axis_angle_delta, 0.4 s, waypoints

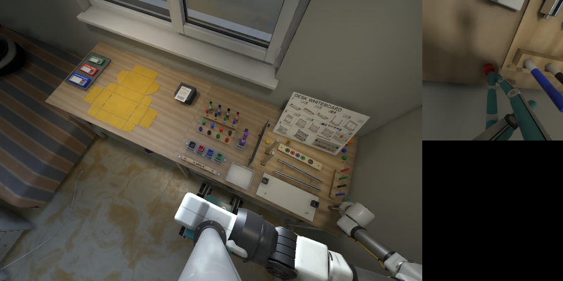R 367 -627 31, 25 -25 -94, 93 -22 30, 48, tips 0 79 173, -2 10 213, -1 -1 213. Base. Camera 37 13 1155, 33 16 -93, 42 -91 -1

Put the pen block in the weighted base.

position: -1.0 1.2 0.5; rotation: 0.83 0.55 0.00 0.5; gripper: 4.6; thumb: 0.0 0.0 0.0; index: -0.2 -0.5 -0.1; middle: 0.3 0.0 -0.1
base: 0.0 0.0 0.0
